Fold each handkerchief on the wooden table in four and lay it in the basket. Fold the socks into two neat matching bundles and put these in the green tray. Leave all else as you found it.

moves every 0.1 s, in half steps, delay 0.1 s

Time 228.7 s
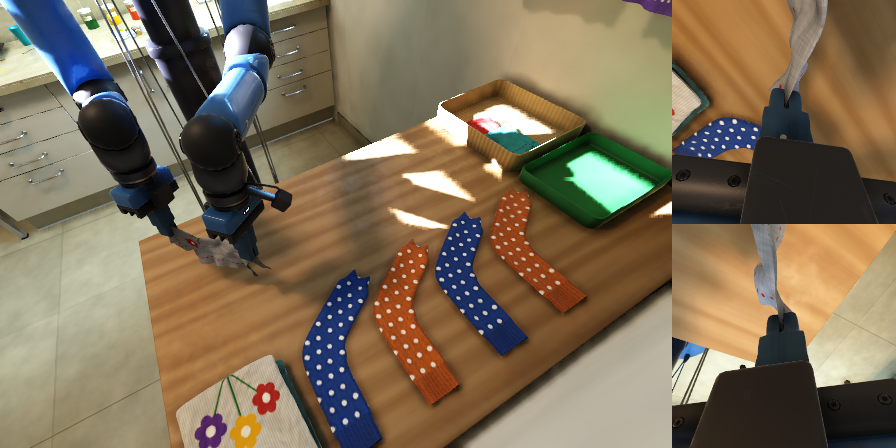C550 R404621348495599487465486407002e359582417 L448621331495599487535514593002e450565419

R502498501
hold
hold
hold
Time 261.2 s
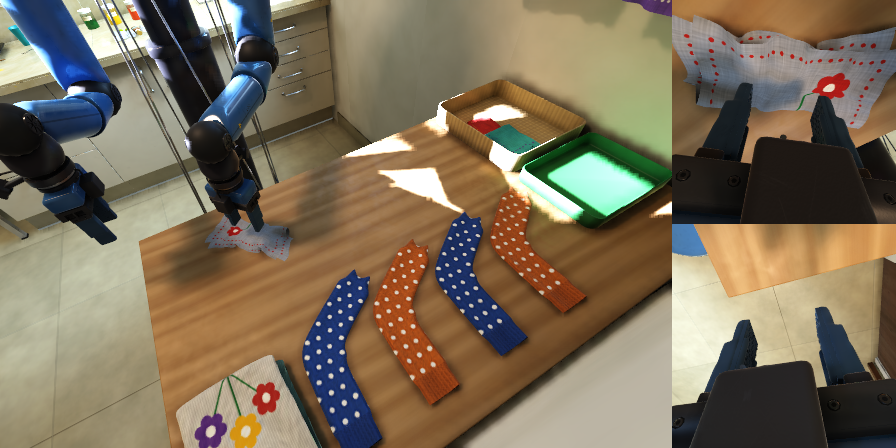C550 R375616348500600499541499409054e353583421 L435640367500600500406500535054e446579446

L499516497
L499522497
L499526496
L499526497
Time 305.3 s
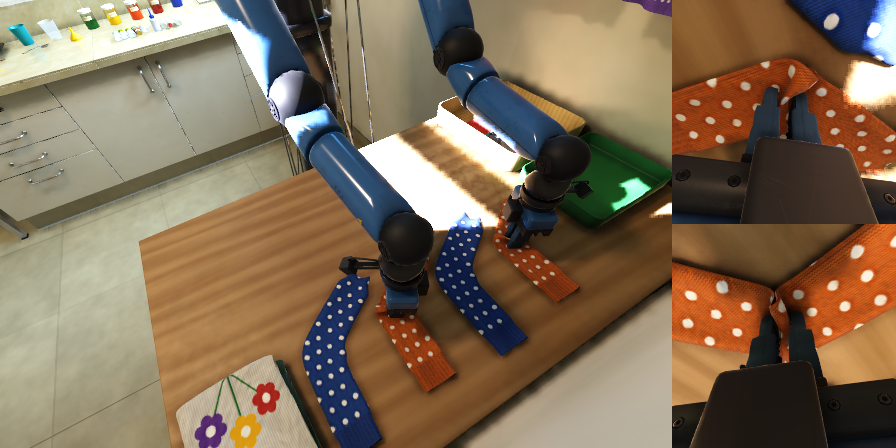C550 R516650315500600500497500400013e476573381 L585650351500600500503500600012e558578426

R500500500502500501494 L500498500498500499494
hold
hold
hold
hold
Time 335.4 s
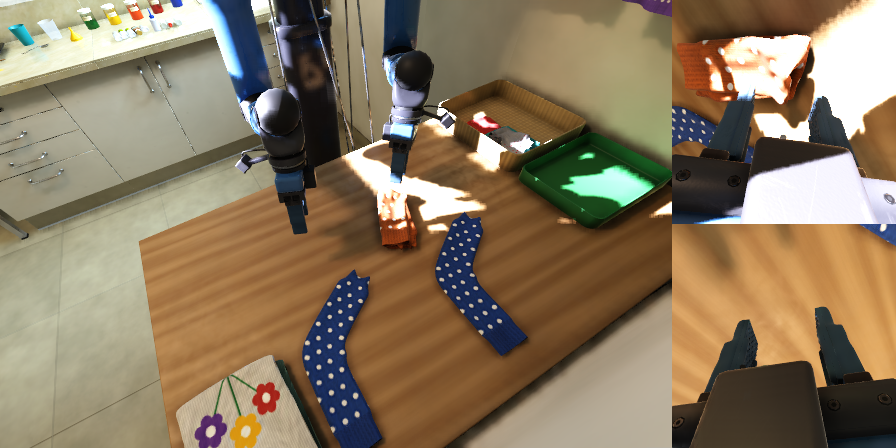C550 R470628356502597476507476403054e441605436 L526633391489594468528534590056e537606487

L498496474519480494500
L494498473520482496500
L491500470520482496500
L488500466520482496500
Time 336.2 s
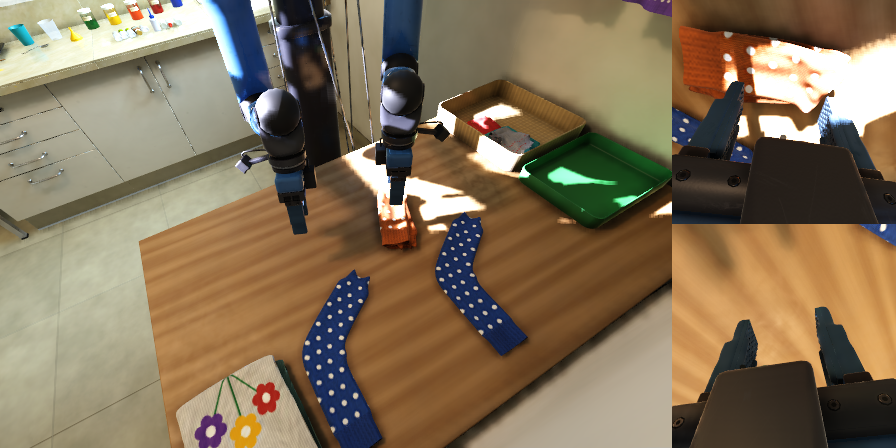C550 R470628356502597476507476403054e441605436 L522633379499600494505506600068e533601458

L499498497500498500500
hold
L500500500
hold
L500502494502500501500
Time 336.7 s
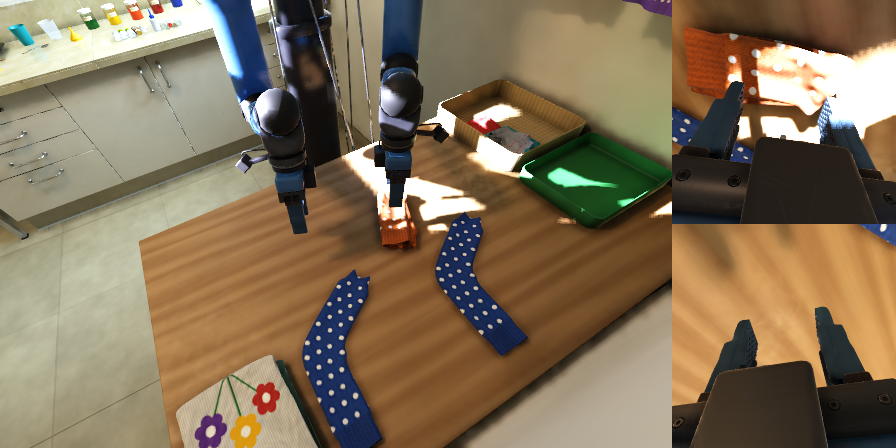C550 R470628356502597476507476403054e441605436 L522633378500600494503506600068e532600456

L500506487502498501500
L500510481502496501500
L499512477504494499500
L499516478504494499500
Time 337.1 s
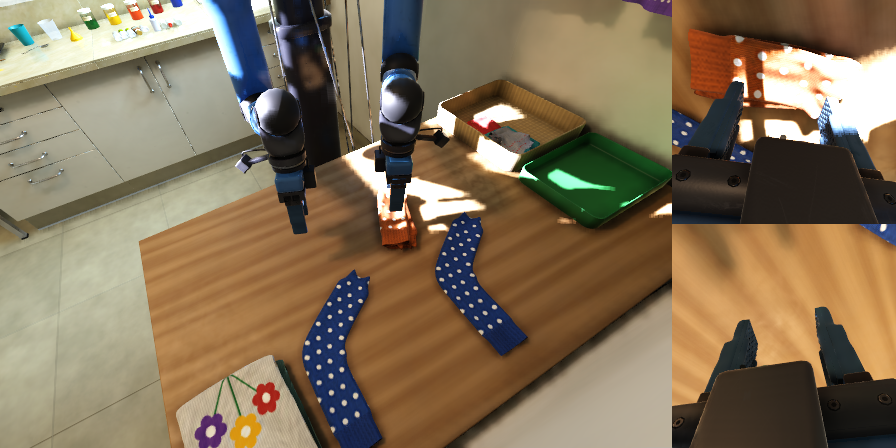C550 R470628356502597476507476403054e441605436 L522635375499600496502504600068e532599454

L498518482504496499500
L499520485504496501500
L499522489502496501500
L500526494
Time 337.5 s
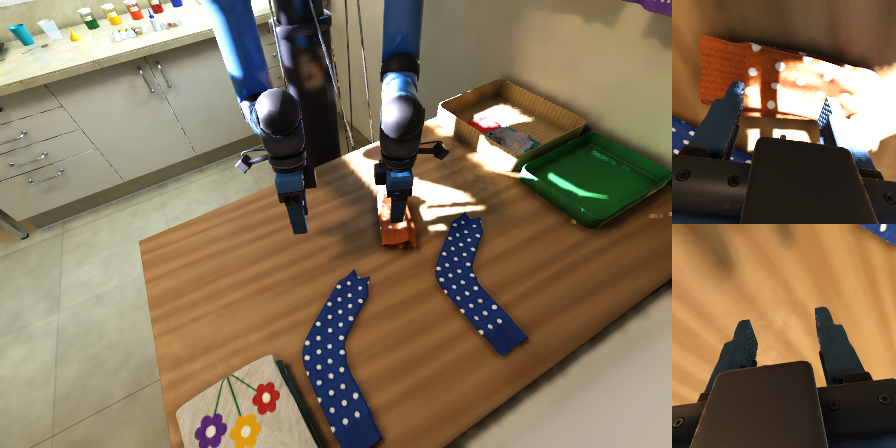C550 R470628356502597476507476403054e441605436 L521639371500600500498500600068e532597449

L499528496
L501528498
L500526500
L500520500
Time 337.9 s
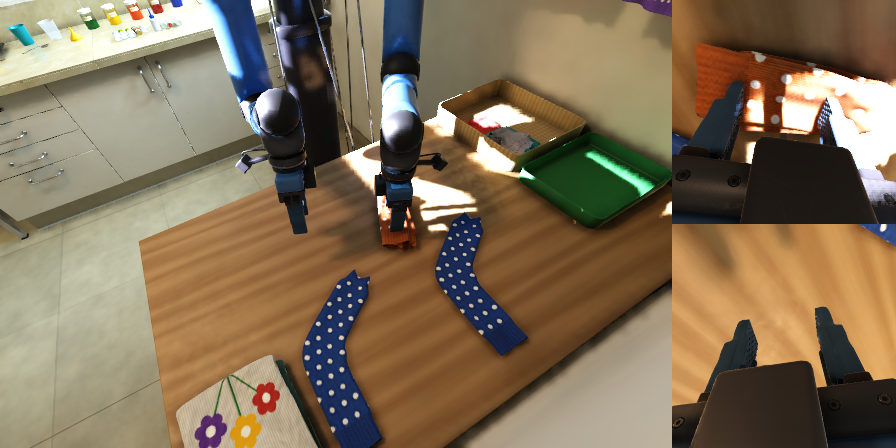C550 R470628356502597476507476403054e441605436 L522645370500600500497500600068e532597448

L500514500
L500508500
hold
hold
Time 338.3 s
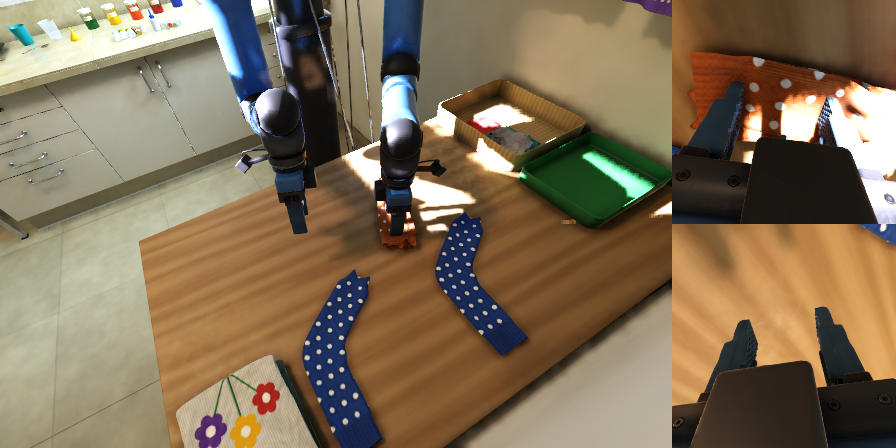C550 R470628356502597476507476403054e441605436 L521648370500600500497500600068e532597449

hold
L500502500500500500497
hold
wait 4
L500502500500500500497
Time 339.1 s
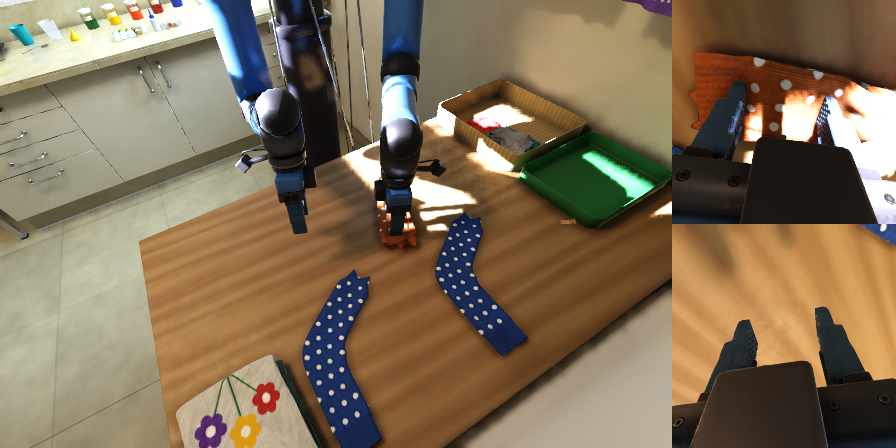C550 R470628356502597476507476403054e441605436 L521648370500600500497500600065e532597449

L499502502500500500497
hold
hold
hold
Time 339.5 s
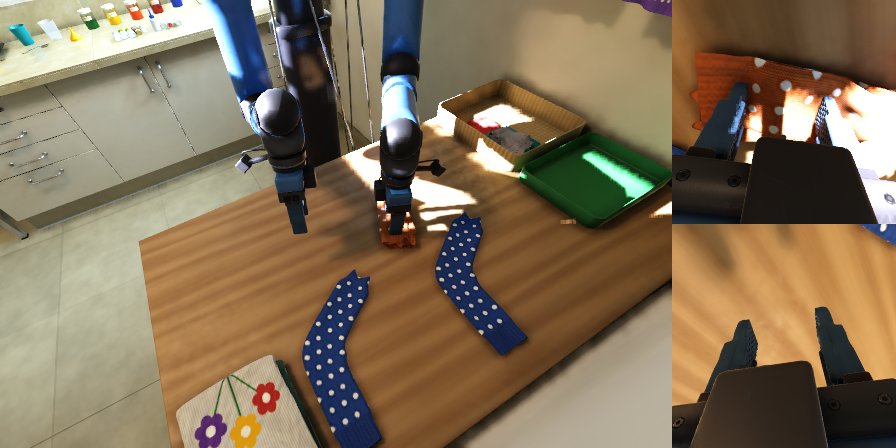C550 R470628356502597476507476403054e441605436 L521648370500600499497501600062e532597449

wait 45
L500502500502500501494
hold
L502502501500500500500
hold
hold
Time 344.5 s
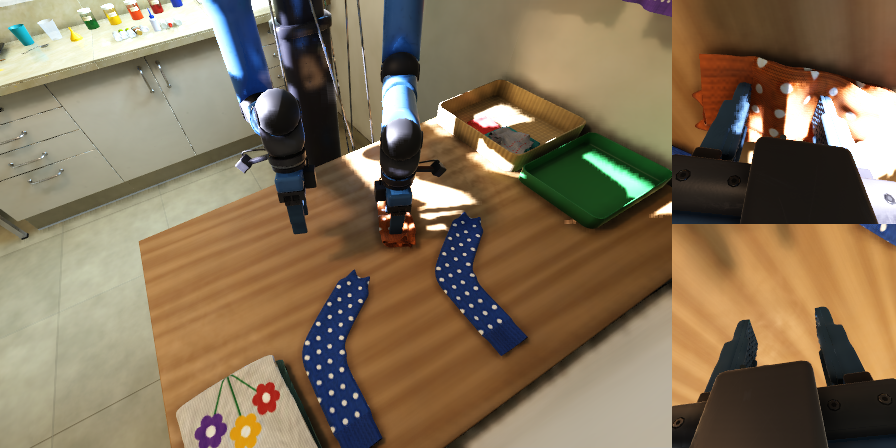C550 R470628356502597476507476403054e441605436 L521648370500600500497500600056e532597449

hold
L499504502500500500495
hold
hold
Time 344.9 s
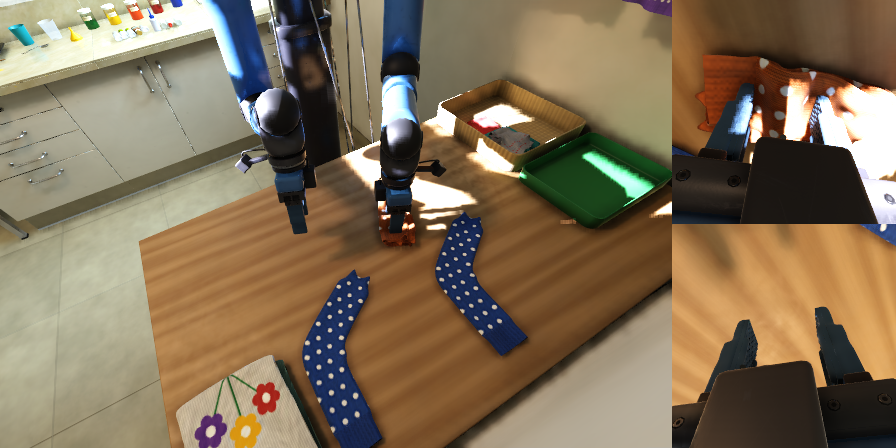C550 R470628356502597476507476403054e441605436 L521648370500600499497501600052e532597449

hold
L500502500500500500495
hold
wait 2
L500502500502500501494
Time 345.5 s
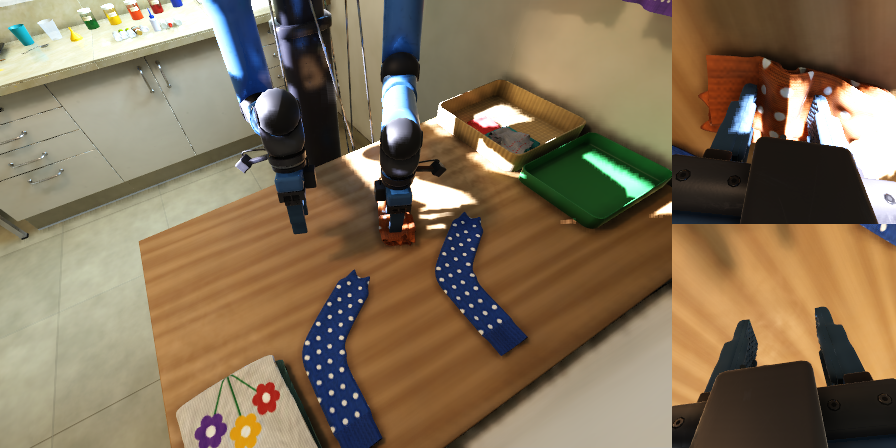C550 R470628356502597476507476403054e441605436 L521648370500600499497501600047e532597449

hold
hold
L501504503
L501504503500500500495
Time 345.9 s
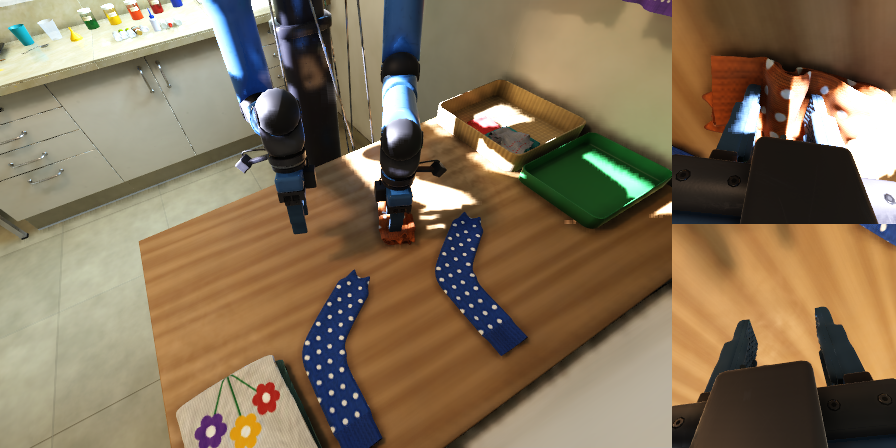C550 R470628356502597476507476403054e441605436 L521648370499600500497500600041e532597449

hold
hold
hold
L500502500500500500496
hold
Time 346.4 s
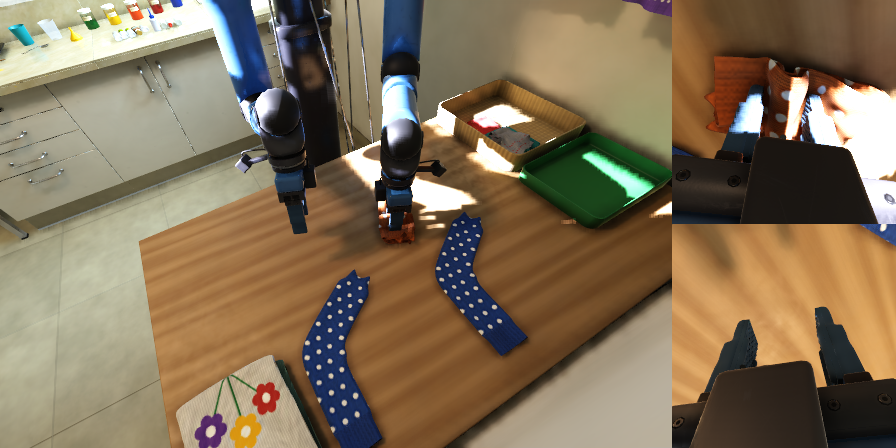C550 R470628356502597476507476403054e441605436 L522648370499600500497500600036e532597449

L499504502
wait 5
L500502500500500500492
hold
hold
hold
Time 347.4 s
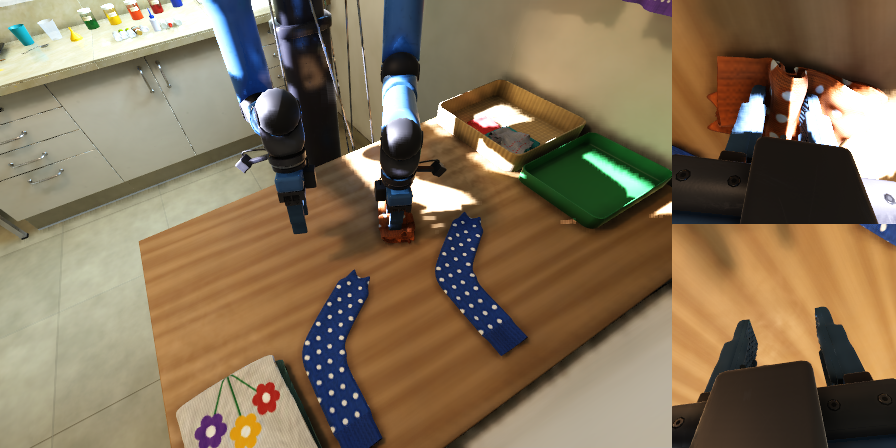C550 R470628356502597476507476403054e441605436 L522648370499600499497501600033e532597449

hold
hold
L499502502501500498494
L499500502
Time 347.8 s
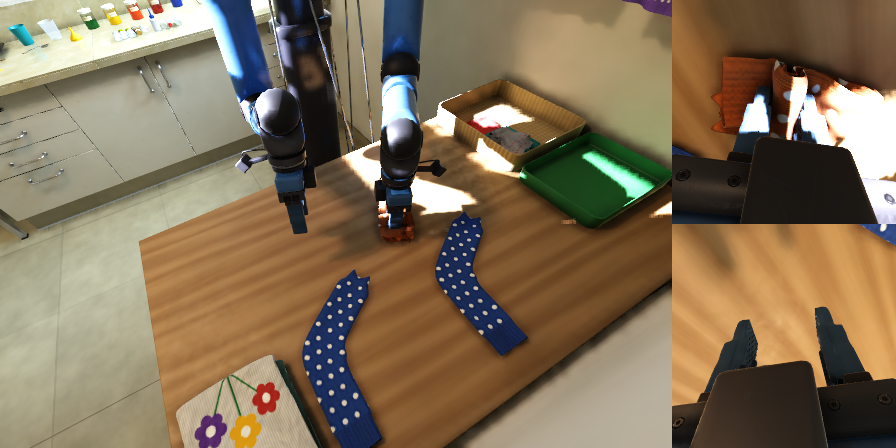C550 R470628356502597476507476403054e441605436 L521648370500600499497501600020e532597449

hold
L502500501
L502500501502500501490
L500500500502500501490
L500502500500500500493
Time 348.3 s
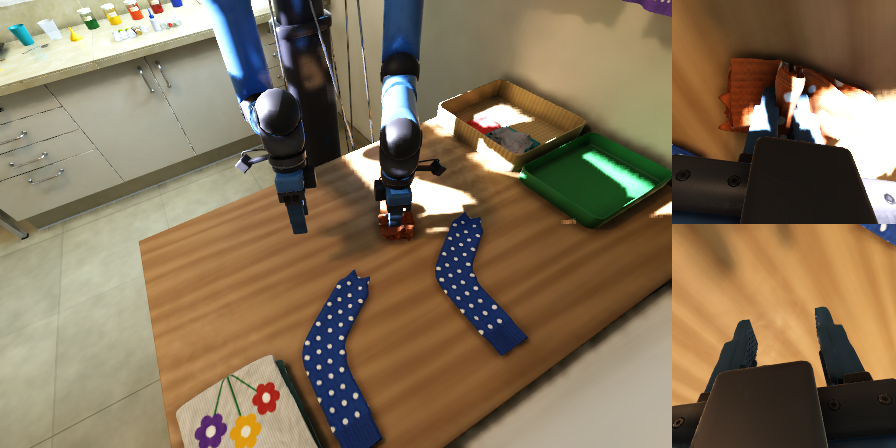C550 R470628356502597476507476403054e441605436 L522648370500600500497500600014e532597449

L500502500500500500493
L500502500500500500494
L500502500500500500494
L500502500500500500494
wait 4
L500490500
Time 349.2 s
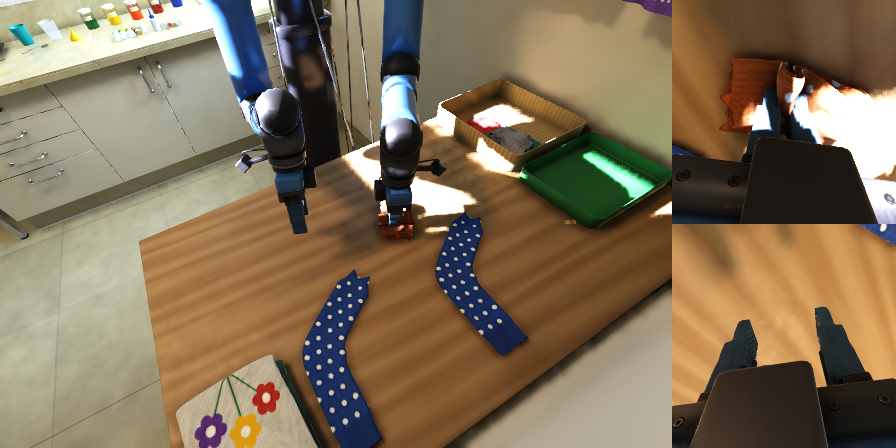C550 R470628356502597476507476403054e441605436 L521648370500600500497500600012e532597448

L500478500
L500462500
L502448501497500501500
L504438499492498499500
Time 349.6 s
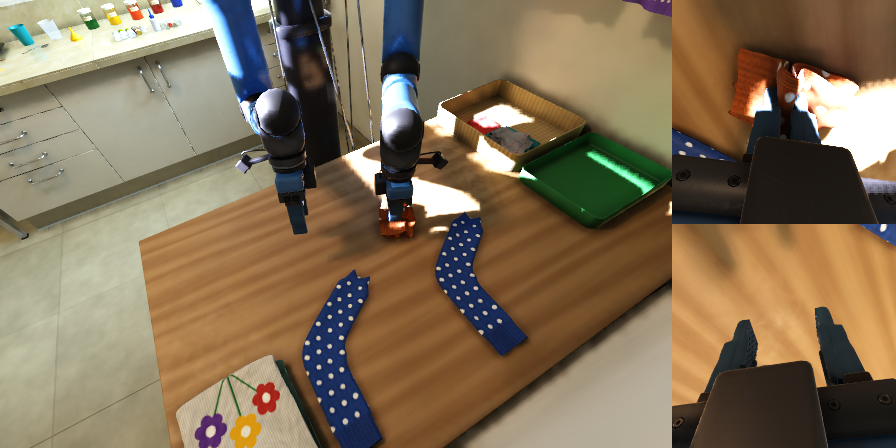C550 R470628356502597476507476403054e441605436 L522641370500600500497500600012e532597448

L511436499485494499500
L520442498484492499500
L528450497482490498500
L534460499485488499500
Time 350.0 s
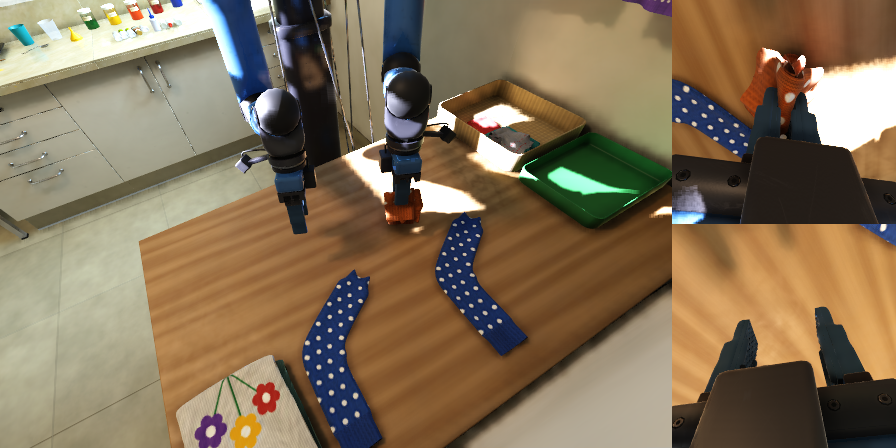C550 R470628356502597476507476403054e441605436 L525628369501599489492511599012e533598450

L542468501490488499500
L551474500492488497500
L557478500492488497500
L561484500492488499500
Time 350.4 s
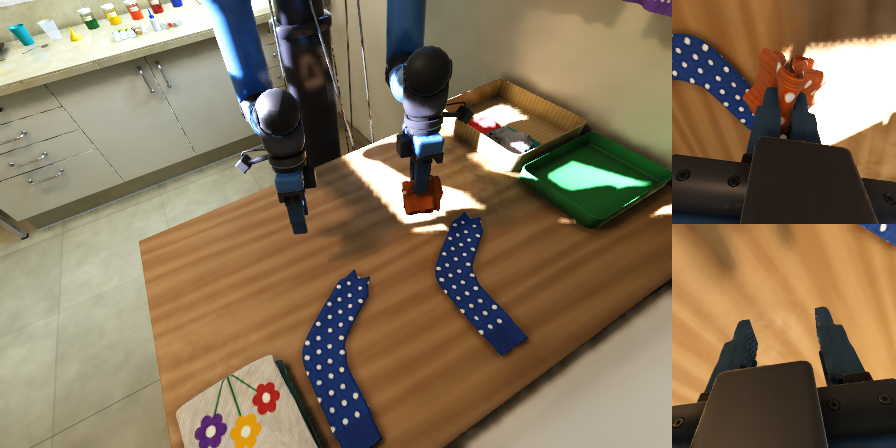C550 R470628356502597476507476403054e441605436 L535621369503598481484519597012e535599452

L563488500492490499500
L554492501494492498500
L540496501496494499500
L520498498
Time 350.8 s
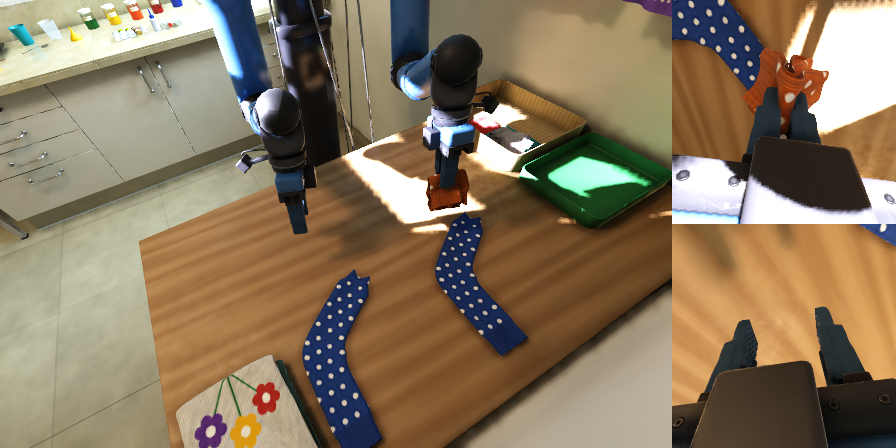C550 R470628356502597476507476403054e441605436 L547619370505597477477523595012e539599453

L504500499498498499500
hold
hold
hold
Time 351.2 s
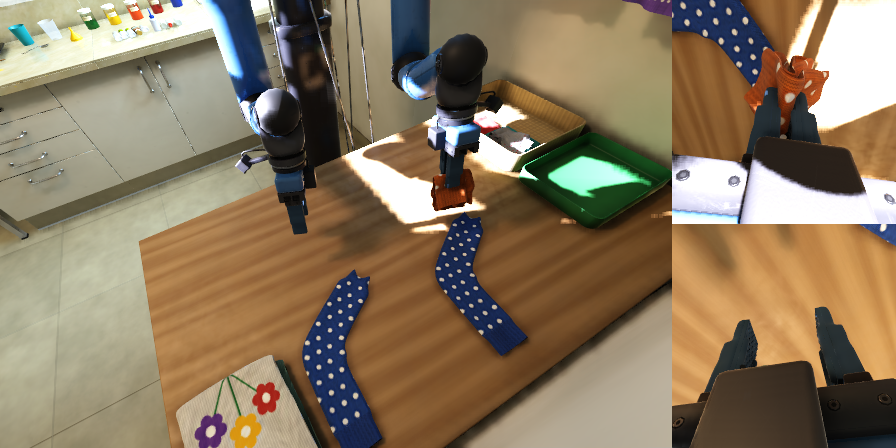C550 R470628356502597476507476403054e441605436 L549619370505597476477524594012e540599454

hold
L511498499498494499500
L523498499498488499500
L534498499498484499500
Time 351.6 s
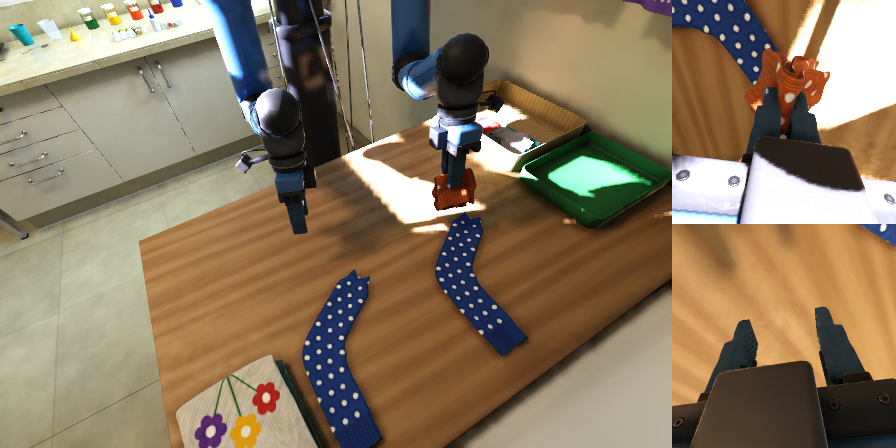C550 R470628356502597476507476403054e441605436 L550619370506597476474525593012e540599454

L543496498499480497500
L556496498497474497500
L566496499496468499500
L573498501496464499500
